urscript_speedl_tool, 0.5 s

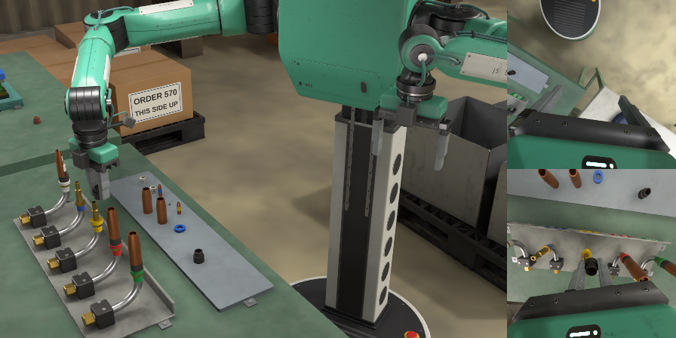R -346 710 1230, 0 100 0, 77 0 -64, 23. L 286 552 1086, 0 100 0, 85 0 -52, 110. Base. Camera 884, 0 47 88, 100 1 0

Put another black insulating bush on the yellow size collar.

speedl(in_tool([-0.013, -0.030, 0.016, 0.00, 0.00, -0.01]), a=5) # right
rq_move(255) # right
speedl(in_tool([0.000, 0.000, 0.000, 0.00, 0.00, 0.00]), a=5) # left
rq_move(0) # left
set_base([0.000, 0.000, 0.000])
